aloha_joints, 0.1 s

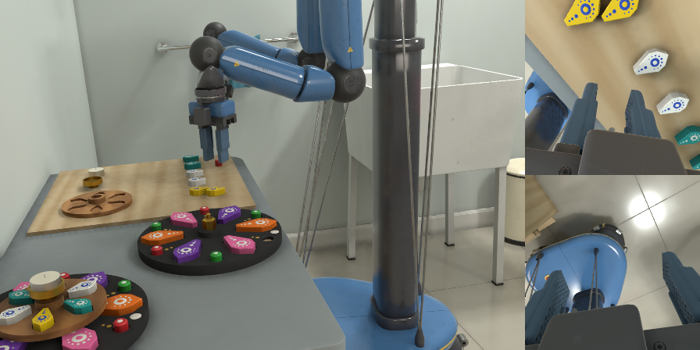R joints 20 -7 120 0 -114 -10, 362 -318 879, 0 0 -100, -17 -99 0, 94. L joints 12 -10 123 0 -112 44, 353 274 873, 0 1 -100, 83 -55 0, 30. Torso joints 710. Base. Camera 267 1516 1207, -1 -95 -30, -100 3 -6
[0.204, -0.181, 2.140, -0.007, -1.959, 0.776, 0.32, 0.347, -0.116, 2.097, -0.002, -1.983, -0.177, 1.00, 0.710, 0.000, 0.000, 0.000]

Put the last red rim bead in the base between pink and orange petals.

[-0.006, -0.192, 2.145, 0.004, -1.954, 0.991, 0.32, 0.347, -0.116, 2.097, -0.002, -1.983, -0.178, 1.00, 0.710, 0.000, 0.000, 0.000]
